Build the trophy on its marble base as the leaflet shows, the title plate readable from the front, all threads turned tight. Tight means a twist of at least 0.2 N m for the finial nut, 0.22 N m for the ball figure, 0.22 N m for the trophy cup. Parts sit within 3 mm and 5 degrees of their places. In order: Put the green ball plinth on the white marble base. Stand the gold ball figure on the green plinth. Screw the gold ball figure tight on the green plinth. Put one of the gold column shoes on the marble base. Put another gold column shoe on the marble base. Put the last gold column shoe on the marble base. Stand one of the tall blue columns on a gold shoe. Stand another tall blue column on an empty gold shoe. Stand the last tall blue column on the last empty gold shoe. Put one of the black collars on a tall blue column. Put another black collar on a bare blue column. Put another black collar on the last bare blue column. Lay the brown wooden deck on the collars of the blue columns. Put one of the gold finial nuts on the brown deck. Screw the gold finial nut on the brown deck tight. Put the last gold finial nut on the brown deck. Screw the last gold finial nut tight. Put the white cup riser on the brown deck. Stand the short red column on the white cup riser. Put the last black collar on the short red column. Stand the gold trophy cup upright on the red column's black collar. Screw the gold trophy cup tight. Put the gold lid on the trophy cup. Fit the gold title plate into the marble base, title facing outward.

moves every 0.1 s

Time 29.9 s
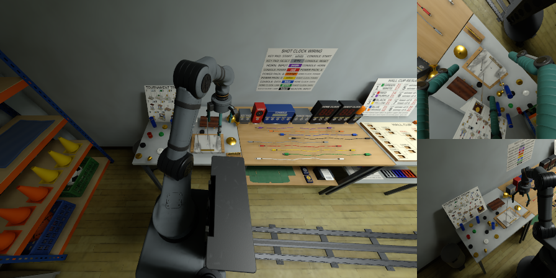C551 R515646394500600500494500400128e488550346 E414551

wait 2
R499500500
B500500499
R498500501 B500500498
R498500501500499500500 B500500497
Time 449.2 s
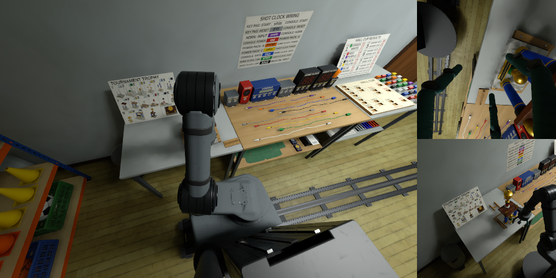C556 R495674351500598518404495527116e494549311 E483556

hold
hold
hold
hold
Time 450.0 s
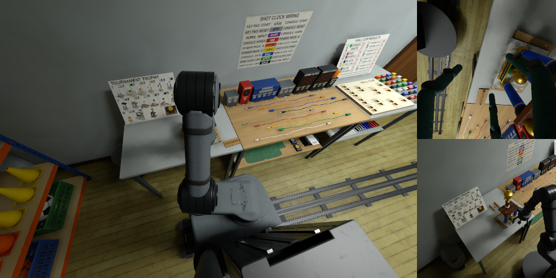C556 R495674351500598519404495527116e493549312 E483556

hold
hold
hold
hold
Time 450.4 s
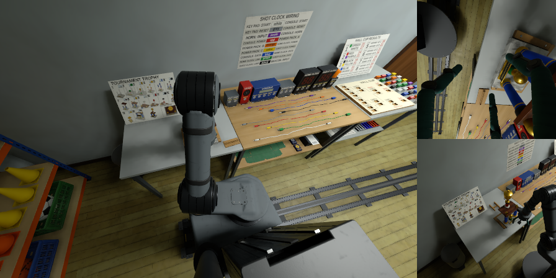C556 R495674351500598519404495527116e493549312 E483556

done
